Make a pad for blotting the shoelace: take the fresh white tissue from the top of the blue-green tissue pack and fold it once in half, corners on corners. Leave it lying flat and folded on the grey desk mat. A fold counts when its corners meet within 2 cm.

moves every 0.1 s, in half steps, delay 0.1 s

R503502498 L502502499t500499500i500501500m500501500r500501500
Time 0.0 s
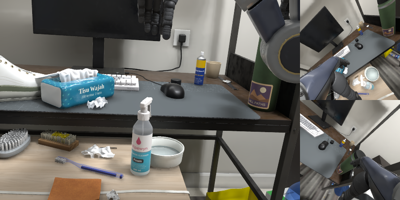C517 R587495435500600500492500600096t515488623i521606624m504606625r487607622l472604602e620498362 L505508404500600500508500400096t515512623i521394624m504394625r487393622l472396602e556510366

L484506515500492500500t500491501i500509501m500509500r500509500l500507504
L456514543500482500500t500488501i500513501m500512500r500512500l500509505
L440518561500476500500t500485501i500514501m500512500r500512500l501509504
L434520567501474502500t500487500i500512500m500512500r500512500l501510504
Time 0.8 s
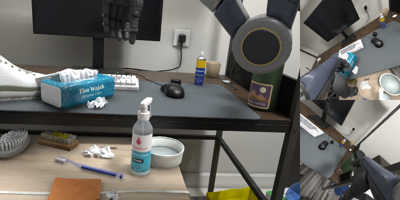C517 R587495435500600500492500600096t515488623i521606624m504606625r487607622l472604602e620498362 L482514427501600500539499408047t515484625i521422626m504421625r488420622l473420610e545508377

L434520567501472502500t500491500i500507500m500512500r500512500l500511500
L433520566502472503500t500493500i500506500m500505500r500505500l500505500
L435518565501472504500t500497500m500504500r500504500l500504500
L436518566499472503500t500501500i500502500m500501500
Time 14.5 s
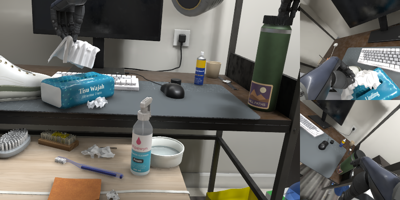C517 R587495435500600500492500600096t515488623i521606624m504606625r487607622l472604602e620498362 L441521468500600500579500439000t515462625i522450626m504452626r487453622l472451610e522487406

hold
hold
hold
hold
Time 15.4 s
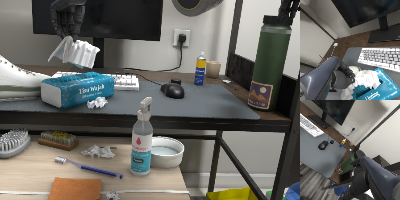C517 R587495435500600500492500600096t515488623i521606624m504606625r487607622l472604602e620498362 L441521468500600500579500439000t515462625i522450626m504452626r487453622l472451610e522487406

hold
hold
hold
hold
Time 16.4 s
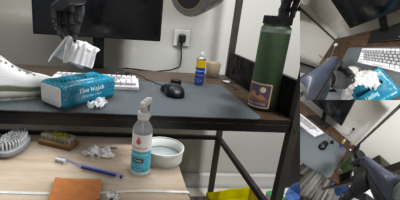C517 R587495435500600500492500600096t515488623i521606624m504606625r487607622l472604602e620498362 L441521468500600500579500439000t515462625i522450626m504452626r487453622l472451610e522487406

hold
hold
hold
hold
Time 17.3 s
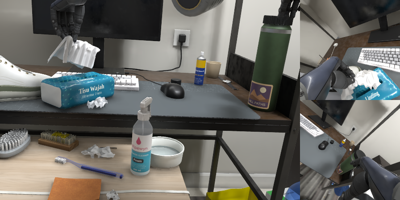C517 R587495435500600500492500600096t515488623i521606624m504606625r487607622l472604602e620498362 L441521468500600500579500439000t515462625i522450626m504452626r487453622l472451610e522487406

hold
hold
hold
hold
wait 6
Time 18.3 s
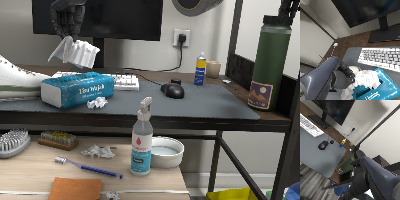C517 R587495435500600500492500600096t515488623i521606624m504606625r487607622l472604602e620498362 L441521468500600500579500439000t515462625i522450626m504452626r487453622l472451610e522487406

hold
hold
hold
hold
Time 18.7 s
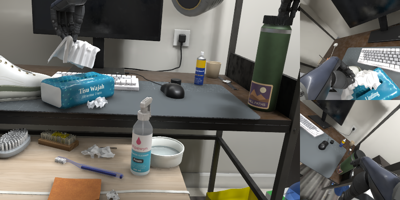C517 R587495435500600500492500600096t515488623i521606624m504606625r487607622l472604602e620498362 L441521468500600500579500439000t515462625i522450626m504452626r487453622l472451610e522487406

hold
hold
hold
hold
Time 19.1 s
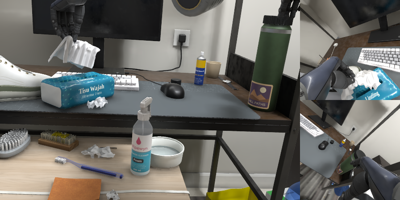C517 R587495435500600500492500600096t515488623i521606624m504606625r487607622l472604602e620498362 L441521468500600500579500439000t515462625i522450626m504452626r487453622l472451610e522487406

hold
hold
hold
hold
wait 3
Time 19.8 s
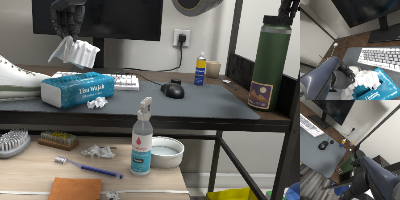C517 R587495435500600500492500600096t515488623i521606624m504606625r487607622l472604602e620498362 L441521468500600500579500439000t515462625i522450626m504452626r487453622l472451610e522487406

hold
hold
hold
hold
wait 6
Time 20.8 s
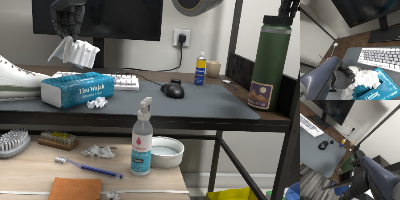C517 R587495435500600500492500600096t515488623i521606624m504606625r487607622l472604602e620498362 L441521468500600500579500439000t515462625i522450626m504452626r487453622l472451610e522487406

hold
hold
hold
hold
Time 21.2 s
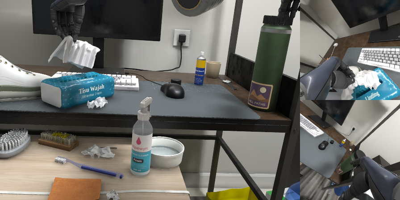C517 R587495435500600500492500600096t515488623i521606624m504606625r487607622l472604602e620498362 L441521468500600500579500439000t515462625i522450626m504452626r487453622l472451610e522487406

hold
hold
hold
hold
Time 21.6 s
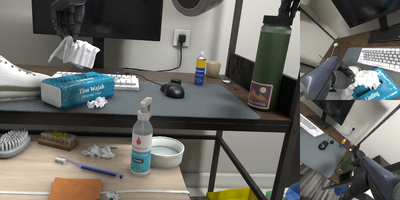C517 R587495435500600500492500600096t515488623i521606624m504606625r487607622l472604602e620498362 L441521468500600500579500439000t515462625i522450626m504452626r487453622l472451610e522487406

hold
L542500487496508498500
L581500478494516494500
L598502474492520496500
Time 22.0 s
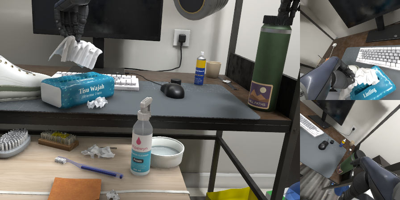C517 R587495435500600500492500600096t515488623i521606624m504606625r487607622l472604602e620498362 L449521466502600498576497435000t515462625i522450626m504452626r487453622l472451610e527492404

L598500474491520494500
L598502474492520491500
L596502475492518491500
L596502475490518492500
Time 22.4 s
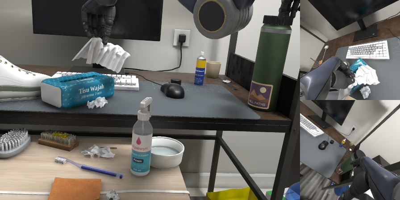C517 R587495435500600500492500600096t515488623i521606624m504606625r487607622l472604602e620498362 L470520460505599491565490425000t515462625i522450626m504452626r487453622l472451610e536499398

L598502474490520492500
L598502474492520491500
L598502474492520491500
L598502474491520494500
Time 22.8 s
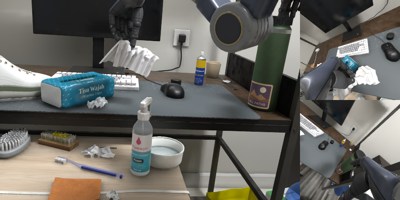C517 R587495435500600500492500600096t515488623i521606624m504606625r487607622l472604602e620498362 L491520455509598484553482417000t515462625i522450626m504452626r487453622l472451610e544504391

L597504472491520494500
L593506467490520492500
L588510463490518492500
L583518455488518493500
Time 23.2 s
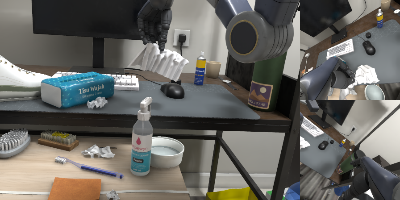C517 R587495435500600500492500600096t515488623i521606624m504606625r487607622l472604602e620498362 L511521448510597477540475412000t515462625i522450626m504452626r487453622l472451610e549508382

L579524446484520494500
L574528442484520494500
L573530440485520495500
L572532438485520495500
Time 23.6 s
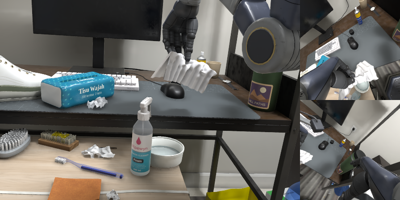C517 R587495435500600500492500600096t515488623i521606624m504606625r487607622l472604602e620498362 L525526437509594466527465410000t515462625i522450626m504452626r487453622l472451610e553510374

L572532438485520495500
L569534440485520495500
L563536447485520495500
L549542458489514498500
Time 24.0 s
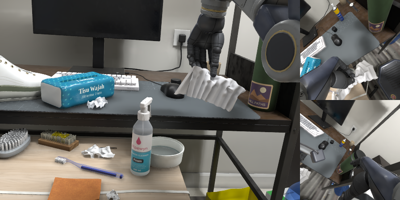C517 R587495435500600500492500600096t515488623i521606624m504606625r487607622l472604602e620498362 L540533424505589455512455412000t515462625i522450626m504452626r487453622l472451610e556510359

L535550470493508497500
L521558481496504498500
L511560491
L504564495
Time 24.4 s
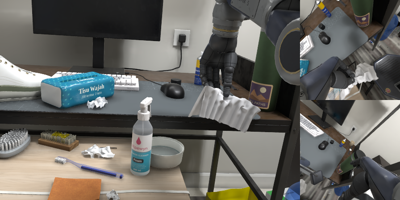C517 R587495435500600500492500600096t515488623i521606624m504606625r487607622l472604602e620498362 L546544418504587450506450414000t515461625i522450626m504452626r487453622l472451610e557509349

L503566498
L502568499
L502562499
L502538499
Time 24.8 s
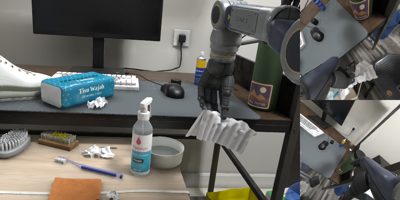C517 R587495435500600500492500600096t515488623i521606624m504606625r487607622l472604602e620498362 L546558418504586450507450414000t515461625i522450626m504452626r487453622l472451610e558508346

L502514499
hold
hold
hold
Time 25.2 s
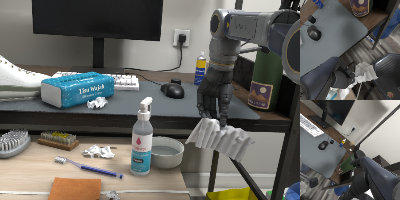C517 R587495435500600500492500600096t515488623i521606624m504606625r487607622l472604602e620498362 L546561418504587450507450414000t515461625i522450626m504452626r487453622l472451610e558508345

hold
hold
hold
hold
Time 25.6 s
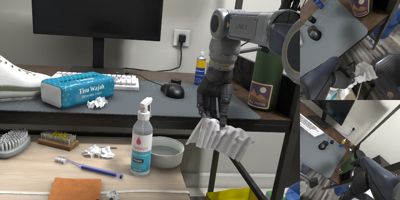C517 R587495435500600500492500600096t515488623i521606624m504606625r487607622l472604602e620498362 L546561418504587450507450414000t515461625i522450626m504452626r487453622l472451610e558508345

hold
hold
hold
hold
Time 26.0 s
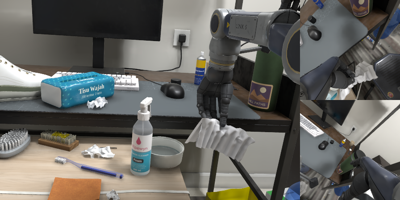C517 R587495435500600500492500600096t515488623i521606624m504606625r487607622l472604602e620498362 L546561418504587450507450414000t515461625i522450626m504452626r487453622l472451610e558508345

hold
hold
hold
hold
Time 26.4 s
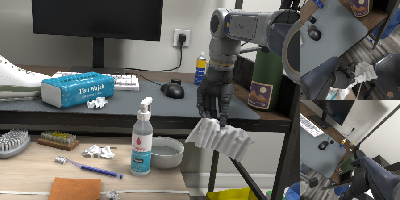C517 R587495435500600500492500600096t515488623i521606624m504606625r487607622l472604602e620498362 L546561418504587450507450414000t515461625i522450626m504452626r487453622l472451610e558508345

hold
hold
hold
hold
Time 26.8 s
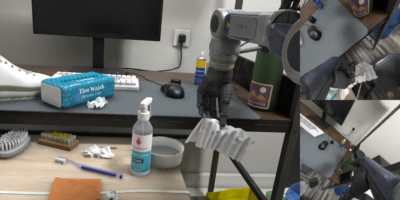C517 R587495435500600500492500600096t515488623i521606624m504606625r487607622l472604602e620498362 L546561418504587450507450414000t515461625i522450626m504452626r487453622l472451610e558508345

hold
hold
hold
hold
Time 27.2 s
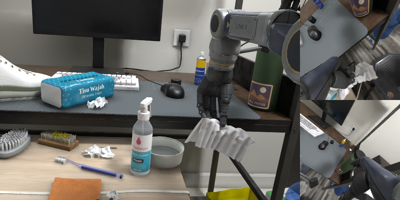C517 R587495435500600500492500600096t515488623i521606624m504606625r487607622l472604602e620498362 L546561418504587450507450414000t515461625i522450626m504452626r487453622l472451610e558508345

hold
hold
hold
hold
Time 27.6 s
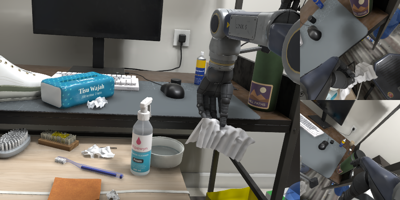C517 R587495435500600500492500600096t515488623i521606624m504606625r487607622l472604602e620498362 L546561418504587450507450414000t515461625i522450626m504452626r487453622l472451610e558508345

hold
hold
hold
hold
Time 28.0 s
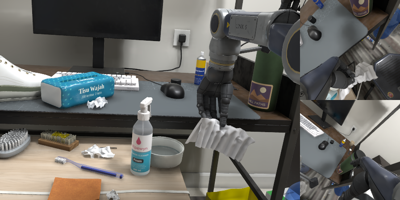C517 R587495435500600500492500600096t515488623i521606624m504606625r487607622l472604602e620498362 L546561418504587450507450414000t515461625i522450626m504452626r487453622l472451610e558508345

hold
hold
hold
hold
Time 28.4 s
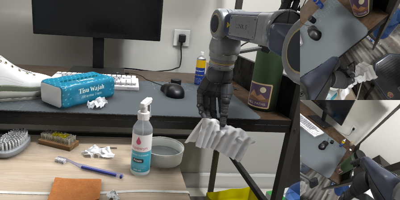C517 R587495435500600500492500600096t515488623i521606624m504606625r487607622l472604602e620498362 L546561418504587450507450414000t515461625i522450626m504452626r487453622l472451610e558508345

hold
hold
hold
hold
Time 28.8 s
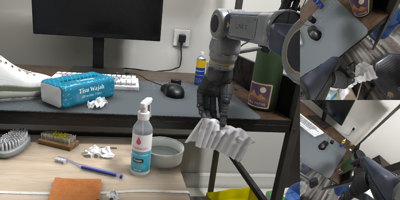C517 R587495435500600500492500600096t515488623i521606624m504606625r487607622l472604602e620498362 L546561418504587450507450414000t515461625i522450626m504452626r487453622l472451610e558508345

hold
hold
hold
hold
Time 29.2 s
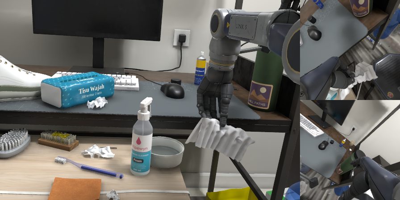C517 R587495435500600500492500600096t515488623i521606624m504606625r487607622l472604602e620498362 L546561418504587450507450414000t515461625i522450626m504452626r487453622l472451610e558508345

hold
hold
hold
hold
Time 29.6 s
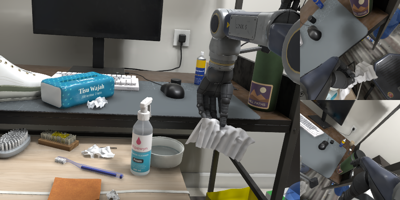C517 R587495435500600500492500600096t515488623i521606624m504606625r487607622l472604602e620498362 L546561418504587450507450414000t515461625i522450626m504452626r487453622l472451610e558508345

hold
hold
hold
hold
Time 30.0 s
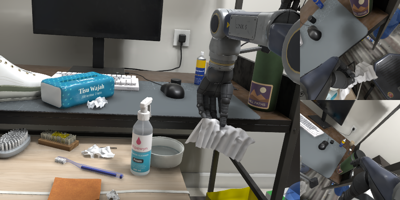C517 R587495435500600500492500600096t515488623i521606624m504606625r487607622l472604602e620498362 L546561418504587450507450414000t515461625i522450626m504452626r487453622l472451610e558508345

hold
hold
hold
hold
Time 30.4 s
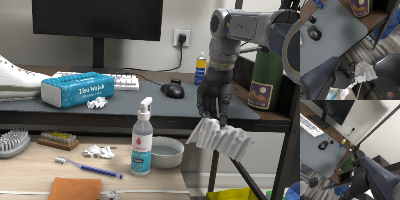C517 R587495435500600500492500600096t515488623i521606624m504606625r487607622l472604602e620498362 L546561418504587450507450414000t515461625i522450626m504452626r487453622l472451610e558508345

hold
hold
hold
hold
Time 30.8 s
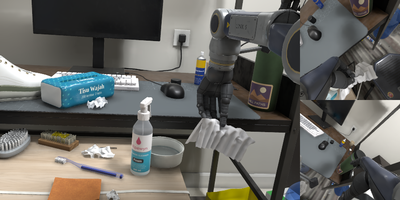C517 R587495435500600500492500600096t515488623i521606624m504606625r487607622l472604602e620498362 L546561418504587450507450414000t515461625i522450626m504452626r487453622l472451610e558508345

hold
hold
hold
hold
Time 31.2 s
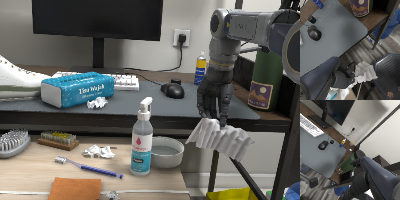C517 R587495435500600500492500600096t515488623i521606624m504606625r487607622l472604602e620498362 L546561418504587450507450414000t515461625i522450626m504452626r487453622l472451610e558508345

hold
hold
hold
hold
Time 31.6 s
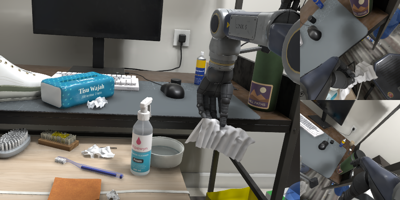C517 R587495435500600500492500600096t515488623i521606624m504606625r487607622l472604602e620498362 L546561418504587450507450414000t515461625i522450626m504452626r487453622l472451610e558508345

hold
hold
hold
hold
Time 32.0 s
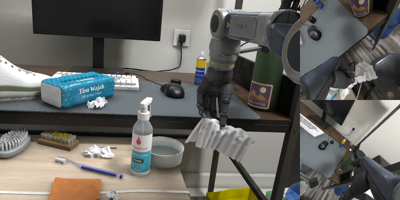C517 R587495435500600500492500600096t515488623i521606624m504606625r487607622l472604602e620498362 L546561418504587450507450414000t515461625i522450626m504452626r487453622l472451610e558508345

hold
hold
hold
hold
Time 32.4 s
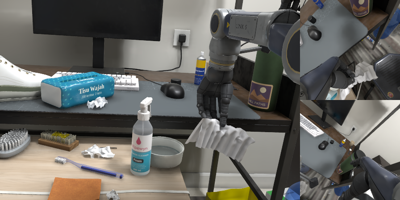C517 R587495435500600500492500600096t515488623i521606624m504606625r487607622l472604602e620498362 L546561418504587450507450414000t515461625i522450626m504452626r487453622l472451610e558508345

hold
hold
hold
hold
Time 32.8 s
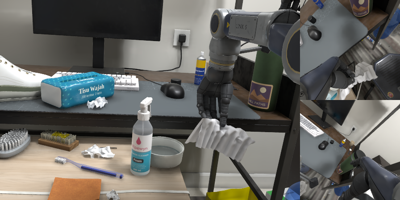C517 R587495435500600500492500600096t515488623i521606624m504606625r487607622l472604602e620498362 L546561418504587450507450414000t515461625i522450626m504452626r487453622l472451610e558508345

hold
hold
hold
hold
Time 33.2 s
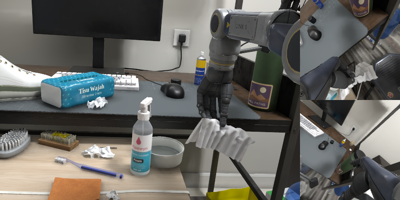C517 R587495435500600500492500600096t515488623i521606624m504606625r487607622l472604602e620498362 L546561418504587450507450414000t515461625i522450626m504452626r487453622l472451610e558508345

hold
hold
hold
hold
hold
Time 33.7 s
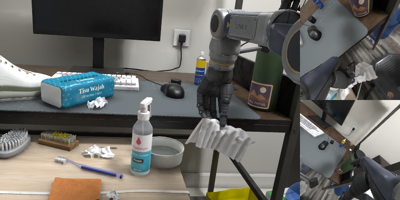C517 R587495435500600500492500600096t515488623i521606624m504606625r487607622l472604602e620498362 L546561418504587450507450414000t515461625i522450626m504452626r487453622l472451610e558508345

hold
hold
hold
hold
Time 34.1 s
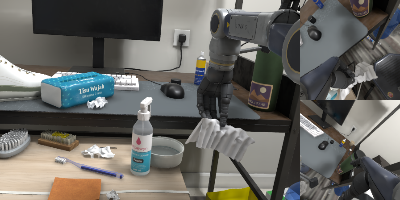C517 R587495435500600500492500600096t515488623i521606624m504606625r487607622l472604602e620498362 L546561418504587450507450414000t515461625i522450626m504452626r487453622l472451610e558508345

hold
hold
hold
hold
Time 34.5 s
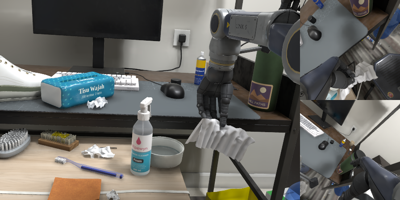C517 R587495435500600500492500600096t515488623i521606624m504606625r487607622l472604602e620498362 L546561418504587450507450414000t515461625i522450626m504452626r487453622l472451610e558508345

hold
hold
hold
hold
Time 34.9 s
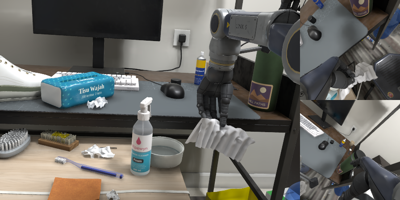C517 R587495435500600500492500600096t515488623i521606624m504606625r487607622l472604602e620498362 L546561418504587450507450414000t515461625i522450626m504452626r487453622l472451610e558508345

hold
hold
hold
hold
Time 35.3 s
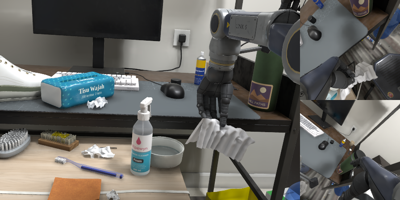C517 R587495435500600500492500600096t515488623i521606624m504606625r487607622l472604602e620498362 L546561418504587450507450414000t515461625i522450626m504452626r487453622l472451610e558508345

hold
hold
hold
hold
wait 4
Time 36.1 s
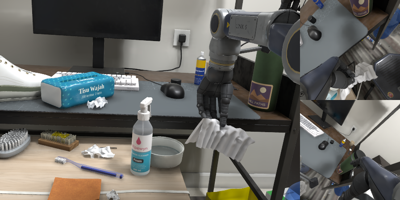C517 R587495435500600500492500600096t515488623i521606624m504606625r487607622l472604602e620498362 L546561418504587450507450414000t515461625i522450626m504452626r487453622l472451610e558508345

hold
hold
hold
hold
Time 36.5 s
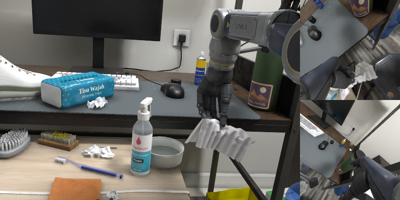C517 R587495435500600500492500600096t515488623i521606624m504606625r487607622l472604602e620498362 L546561418504587450507450414000t515461625i522450626m504452626r487453622l472451610e558508345

hold
hold
hold
hold
hold
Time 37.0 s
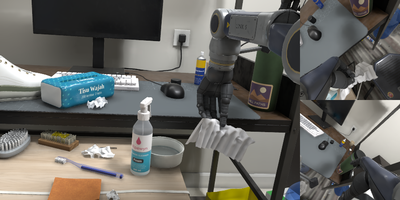C517 R587495435500600500492500600096t515488623i521606624m504606625r487607622l472604602e620498362 L546561418504587450507450414000t515461625i522450626m504452626r487453622l472451610e558508345

hold
hold
hold
hold
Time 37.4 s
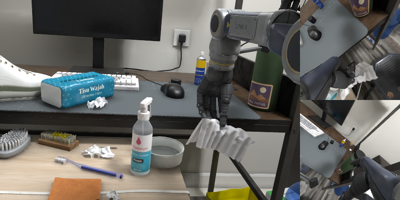C517 R587495435500600500492500600096t515488623i521606624m504606625r487607622l472604602e620498362 L546561418504587450507450414000t515461625i522450626m504452626r487453622l472451610e558508345

hold
hold
L499500517
L498500537
L498500544
